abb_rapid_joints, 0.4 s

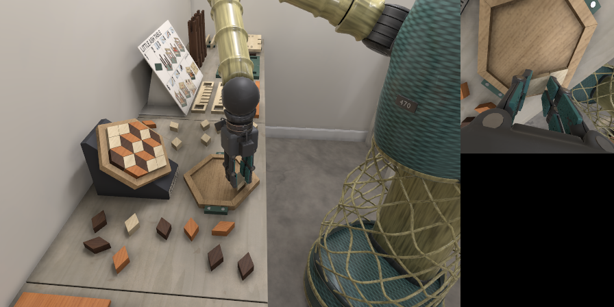R joints 116 35 50 120 99 59 -17, 622 -104 54, 0 1 -100, -100 -2 0, 30. Torso joints 601. Base. Camera 900 472 584, -33 -74 -58, -92 40 0
MoveAbsJ [116.5,35.0,50.3,119.6,98.9,59.1,-16.6], vmax, fine, tool0;
g_MoveTo 30.0;
Set_torso [600.5];
Set_base [0.0,0.0,0.0];

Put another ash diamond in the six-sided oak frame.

MoveAbsJ [115.9,34.7,49.9,119.8,98.0,58.5,-15.9], vmax, fine, tool0;
g_MoveTo 45.2;
